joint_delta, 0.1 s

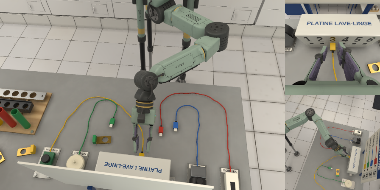R joints -52 100 88 98 117 64 -59, 916 25 77, 70 4 -71, 5 -100 -1, 31. Torso joints 617. Camera 1277 138 928, -56 -15 -81, -18 98 -5

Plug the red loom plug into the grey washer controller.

R446515475575487521481503
